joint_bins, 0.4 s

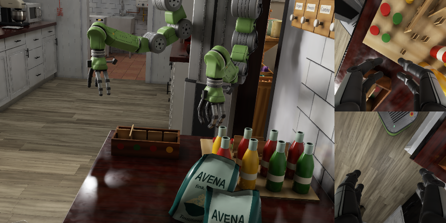R joints 24 -33 88 52 129 136 44, 418 -350 165, 0 0 -100, 49 87 0, 126, tips 18 -74 147, 18 74 147, -18 74 147, -18 -74 147. L joints 3 -18 47 88 112 157 -13, 431 212 132, 0 0 -100, 54 84 0, 32, tips 18 24 147, 18 -24 146, -18 -24 147, -18 24 146. Torso joints 835. Base. Camera 1609 632 604, -84 -43 -33, -48 88 6

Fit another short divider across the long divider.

128 128 128 128 128 128 128 255 128 128 128 128 128 128 128 128 128 128 128 128 180 97 150 129 146 109 33 65 128 128 128 128 128 128 128 128 128 128 128 128 128 128 128 128
